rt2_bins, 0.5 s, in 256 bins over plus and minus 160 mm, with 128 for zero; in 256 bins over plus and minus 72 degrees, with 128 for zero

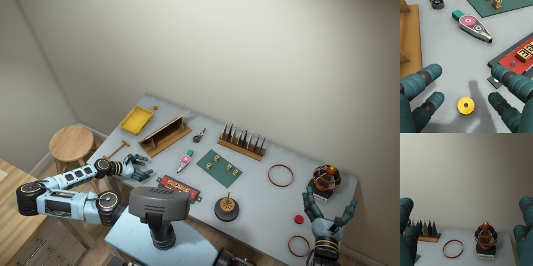R 369 -389 459, 98 19 -9, 18 -98 -7, 112, tips 19 -66 131, 19 66 131, -19 66 131, -19 -66 131. L 377 341 61, 66 -51 -55, -61 -79 0, 52, tips 19 34 131, 19 -34 131, -19 -35 131, -19 35 131. Base. Camera -180 -255 1366, 52 29 -80, 47 -88 -1

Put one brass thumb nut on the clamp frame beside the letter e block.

0 128 128 128 128 128 128 0 128 128 128 128 128 128 128 128 128 128 128 128 129 128 105 128 128 128 173 128 121 128 128 135 128 128 136 128 128 121 128 128 128 128
